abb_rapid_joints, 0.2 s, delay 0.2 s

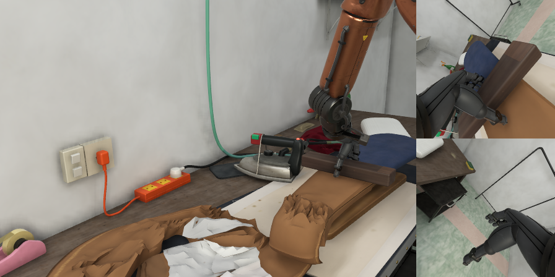R joints -17 27 21 109 -71 47 80, 476 24 309, 0 0 -100, 100 0 0, 81, tips 13 -10 103, 18 89 104, 3 90 105, -11 90 102. L joints 88 12 8 128 75 34 -154, 193 509 136, 3 10 -99, -100 3 -3, 80, tips 12 8 103, 17 -85 105, 3 -84 106, -10 -84 103. Torso joints 110. Camera -748 120 530, 71 64 -30, 66 -75 -4
T_ROB_R: MoveAbsJ [-17.2,27.4,21.2,108.6,-71.5,46.9,80.5], vmax, fine, tool0;
T_ROB_R: g_MoveTo 80.6;
T_ROB_R: Set_thumb [12.5,-10.3,103.3];
T_ROB_R: Set_index [17.8,89.0,104.3];
T_ROB_R: Set_middle [3.3,89.6,105.3];
T_ROB_R: Set_ring [-10.6,89.9,102.2];
T_ROB_L: MoveAbsJ [88.3,12.3,8.3,127.6,74.6,34.1,-154.2], vmax, fine, tool0;
T_ROB_L: g_MoveTo 79.8;
T_ROB_L: Set_thumb [12.3,7.9,103.5];
T_ROB_L: Set_index [17.2,-84.8,105.2];
T_ROB_L: Set_middle [3.0,-84.3,106.1];
T_ROB_L: Set_ring [-10.4,-83.8,102.7];
Set_torso [110.0];

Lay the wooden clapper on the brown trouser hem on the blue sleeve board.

T_ROB_L: MoveAbsJ [87.1,5.9,7.2,127.3,67.0,36.8,-143.7], vmax, fine, tool0;
T_ROB_L: g_MoveTo 80.6;
T_ROB_L: Set_thumb [12.4,11.7,103.0];
T_ROB_L: Set_index [17.8,-89.2,104.2];
T_ROB_L: Set_middle [3.2,-90.3,105.5];
T_ROB_L: Set_ring [-10.4,-90.0,101.7];
